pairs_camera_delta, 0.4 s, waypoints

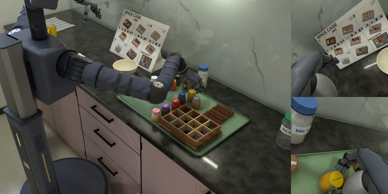R 245 -35 1615, 0 82 57, 100 4 -5, 39, tips 15 19 125, 24 74 125, 6 73 125, -10 40 66, -22 39 59. L -301 -437 1732, 0 82 57, -64 44 -63, 96, tips 15 12 123, 21 -106 124, 4 -106 125, -13 -107 122, -28 -104 102. Base. Camera 960, 0 -82 -57

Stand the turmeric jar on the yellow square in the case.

R: position x=+0 y=+4 z=+3 rotation rx=+0.0 ry=+0.0 rz=-0.1 grip=-14 thumb thumb_x=+0 thumb_y=+7 thumb_z=+0 index index_x=+0 index_y=-5 index_z=+0 middle middle_x=+0 middle_y=-6 middle_z=+0 ring ring_x=+0 ring_y=+0 ring_z=-1 little little_x=+0 little_y=+0 little_z=+0 | L: position x=+0 y=+0 z=+0 | base forward=+0 left=+0 turn_left=+0.0
